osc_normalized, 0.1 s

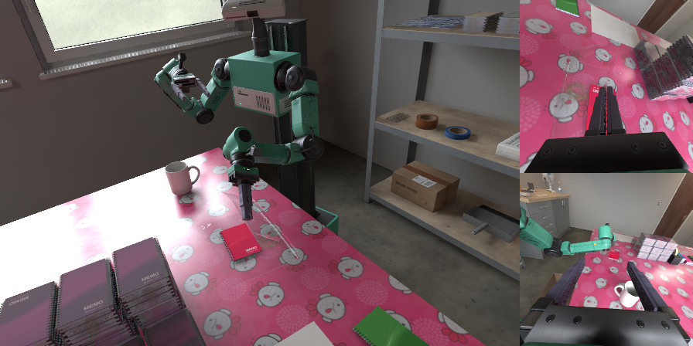R 352 -61 1047, 29 92 -25, 96 -27 11, 80. L 567 385 848, 56 58 -59, 82 -29 50, 2. Camera 1006 926 1393, -58 -63 -51, -68 72 -11

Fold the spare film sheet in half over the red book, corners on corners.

[0.000, 0.000, 0.000, 0.000, 0.000, 0.000, -1.00, 0.084, -0.035, -0.055, 0.000, 0.000, 0.000, 0.99]
